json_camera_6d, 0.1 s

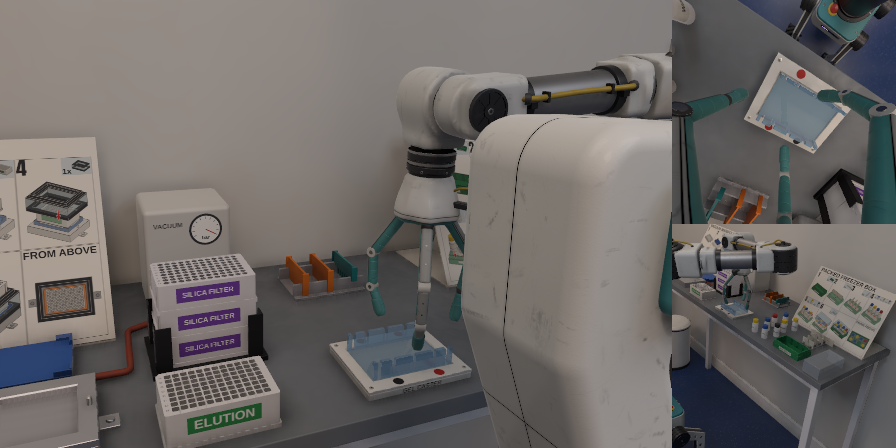R 109 130 766, -4 95 30, -91 9 -40, 102, tips 0 -60 200, 48 29 200, -48 29 200. Camera 413, 4 -95 -30
{"arm": {"position": [0.109, 0.130, 0.766], "rotation": [0.405, 0.292, -0.867, -0.914, 0.092, -0.396], "gripper": 0.102, "thumb": [0.000, -0.060, 0.200], "index": [0.048, 0.029, 0.200], "middle": [-0.048, 0.029, 0.200]}}

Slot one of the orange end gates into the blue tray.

{"arm": {"position": [0.081, 0.103, 0.809], "rotation": [0.404, 0.290, -0.868, -0.914, 0.093, -0.394], "gripper": 0.081, "thumb": [0.000, -0.049, 0.200], "index": [0.038, 0.023, 0.200], "middle": [-0.038, 0.022, 0.200]}}
